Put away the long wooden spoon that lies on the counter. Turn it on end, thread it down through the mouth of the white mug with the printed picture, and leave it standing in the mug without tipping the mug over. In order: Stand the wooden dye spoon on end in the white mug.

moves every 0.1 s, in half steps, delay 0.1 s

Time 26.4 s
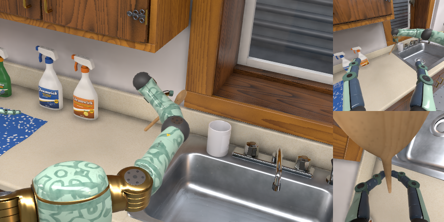C529 R520732680558572537502545411005t500491596i500507596e519713607 L397693601575510566562524425083t500550596i500451597e350741540

R600436510500492456500
R601436506497492453500
R601440503493492452500
R589452499490496455500t500513493
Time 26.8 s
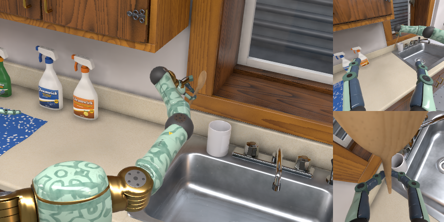C529 R542719683577550541522539411005t500491596i500507596e522710605 L397693601575510566562524425083t500550596i500451597e350741540

R575466494489498463500
R559480492490500471500
R542490490492500481500
R522496492496500489500
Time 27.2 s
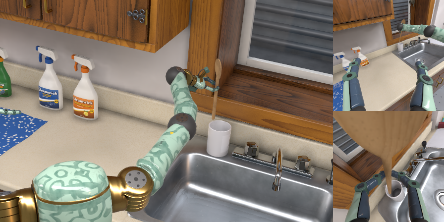C529 R557712683587532538531525408005t500491596i500508596e523711604 L398693601575510566562524425083t500550596i500451597e350741540

hold
hold
R497498495
hold
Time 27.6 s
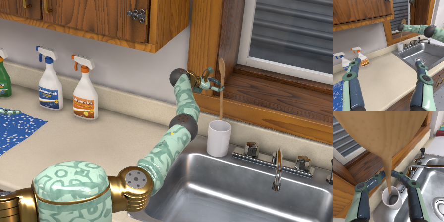C529 R559712683588530538532523408005t500491596i500508596e524711603 L398693601575510566562524425083t500550596i500451597e350741540

hold
hold
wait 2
R497498495
hold
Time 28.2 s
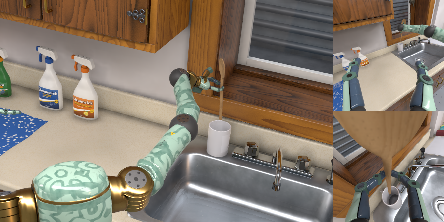C529 R559712682587530538532523408005t500491596i500508596e524711603 L398693601575510566562524425083t500550596i500451597e350741540

hold
hold
R501510493503502503500
R504526493506502505500
R508542491509504508500
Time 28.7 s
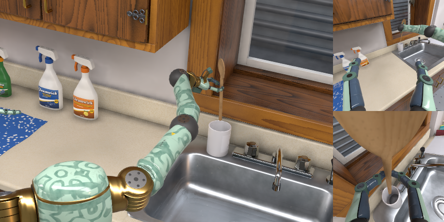C529 R559714682587530538531525408005t500491596i500508596e525712603 L397693601575510566562524425083t500550596i500451597e350741540

R509554492512504507500
R509560495512504507500
R507560498511504506500
R507560498509504508500
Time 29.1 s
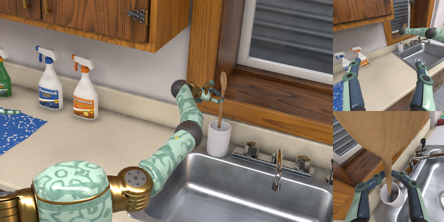C529 R561726681587532538527534410005t500491596i500508596e528717602 L398693601575510566562524425083t500550596i500451597e350741540

R506560499509502508500
R506560499509502505500
R504558501509502505500
R504552501506502505500
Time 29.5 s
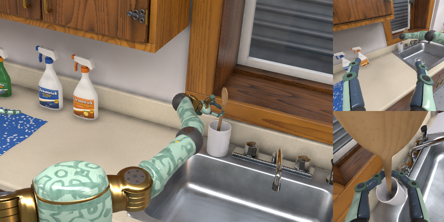C529 R562738682586533538524540412005t500491596i500508596e529721602 L398693601575510566562524425083t500550596i500451597e350741540

R503542500505502504500
R500530500503502503500
R501520498503502503500
R500510497
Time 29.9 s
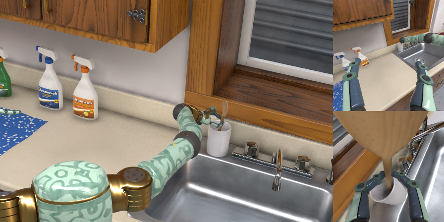C529 R563748683586535538521544413005t500491596i500508596e527725603 L398693601575510566562524425083t500550596i500451597e350741540

hold
hold
hold
hold
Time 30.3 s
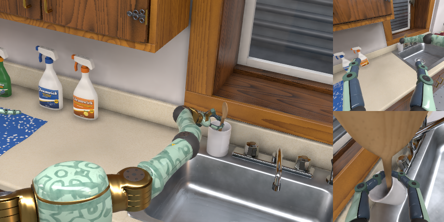C529 R563749683586535538520545413005t500491596i500508596e526726604 L398693601575510566562524425083t500550596i500451597e350741540

R498496496t500510495i500486493
R497496495t500503499i500495498
R497496495t500499500i500501500
R497496495t500497500i500503500
R497496495t500495500i500505500
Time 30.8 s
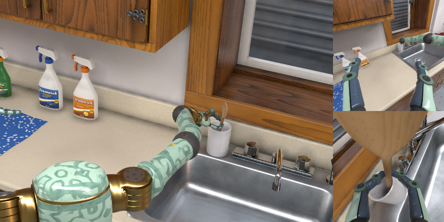C529 R563749683586535538520545413008t500490596i500509597e527726603 L398693601575510566562524425083t500550596i500451597e350741540

R497496495t500482500i500518500
R492494494t500476500i500526500
R485492490i500522500e501488498
R476488485i500513499
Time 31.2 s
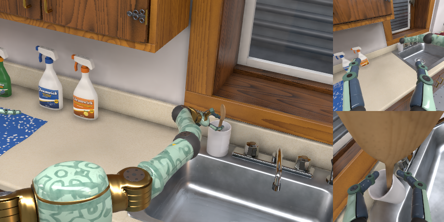C529 R562748683586535538520545413045t500471597i500527597e528724603 L398693601575510566562524425083t500550596i500451597e350741540

R466484482t500497500
R450478479
R437472476
R429470475
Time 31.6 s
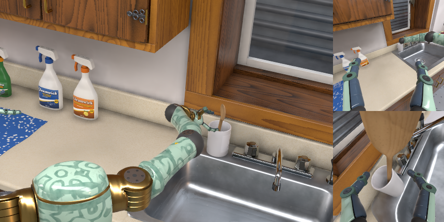C529 R553745679586535538520545413060t500465597i500535596e530722601 L398693601575510566562524425083t500550596i500451597e350741540

R431470477
R443474481
R459480487
R478490492
